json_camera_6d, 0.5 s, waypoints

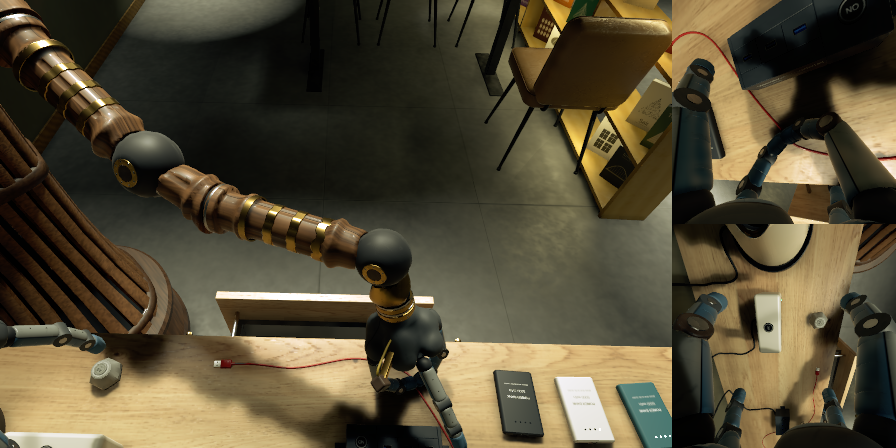R -407 222 517, -2 62 78, 72 -53 44, 195, tips 0 -110 179, 109 0 179, 0 109 179, -109 0 179. L 141 280 732, 26 83 50, -89 40 -19, 0, tips 0 7 163, 124 0 174, 1 -5 165, -125 0 173. Camera 1606, 1 -62 -78
{"right": {"position": [-0.407, 0.222, 0.517], "rotation": [-0.692, -0.574, 0.439, 0.722, -0.535, 0.439], "gripper": 0.195, "thumb": [0.000, -0.110, 0.179], "index": [0.109, 0.000, 0.179], "middle": [0.000, 0.109, 0.179], "ring": [-0.109, 0.000, 0.179]}, "left": {"position": [0.141, 0.280, 0.732], "rotation": [0.359, 0.395, -0.846, -0.895, 0.403, -0.192], "gripper": 0.000, "thumb": [0.000, 0.007, 0.163], "index": [0.124, 0.000, 0.174], "middle": [0.001, -0.005, 0.165], "ring": [-0.125, 0.000, 0.173]}}

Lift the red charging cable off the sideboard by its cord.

{"right": {"position": [-0.409, 0.221, 0.517], "rotation": [-0.692, -0.572, 0.440, 0.722, -0.536, 0.438], "gripper": 0.195, "thumb": [0.000, -0.110, 0.179], "index": [0.109, 0.000, 0.179], "middle": [0.000, 0.109, 0.179], "ring": [-0.109, 0.000, 0.179]}, "left": {"position": [0.141, 0.218, 0.676], "rotation": [0.396, 0.389, -0.832, -0.881, 0.418, -0.224], "gripper": 0.000, "thumb": [0.000, -0.005, 0.152], "index": [0.115, 0.000, 0.178], "middle": [0.000, 0.017, 0.146], "ring": [-0.116, 0.000, 0.177]}}
